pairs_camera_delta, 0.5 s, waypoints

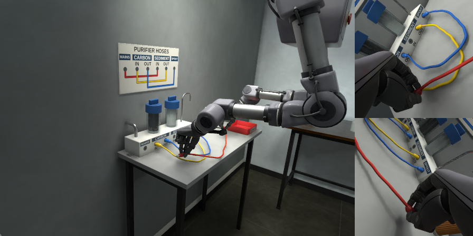R 265 52 1219, -19 85 48, -97 -9 -23, 7, tips 13 35 123, 21 58 125, 5 56 124, -12 42 56, -28 40 51. L 31 140 876, -31 91 27, 33 37 -87, 7, tips 13 -35 124, 21 -57 126, 5 -56 126, -12 -42 56, -28 -39 51. Base. Camera 421, 4 -96 -27

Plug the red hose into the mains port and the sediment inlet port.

R: position x=-54 y=-17 z=-32 rotation rx=-0.1 ry=-18.0 rz=-2.1 grip=-7 thumb thumb_x=+6 thumb_y=+29 thumb_z=-13 index index_x=-2 index_y=-19 index_z=-8 middle middle_x=+0 middle_y=-15 middle_z=-8 ring ring_x=+0 ring_y=+1 ring_z=-1 little little_x=+0 little_y=+0 little_z=+0 | L: position x=-9 y=-38 z=+44 rotation rx=+1.7 ry=+20.7 rz=+5.7 grip=-7 thumb thumb_x=+9 thumb_y=-46 thumb_z=-27 index index_x=-2 index_y=+25 index_z=-12 middle middle_x=+0 middle_y=+24 middle_z=-14 ring ring_x=+0 ring_y=-1 ring_z=+0 little little_x=+0 little_y=+0 little_z=+0 | base forward=+0 left=+0 turn_left=+0.0
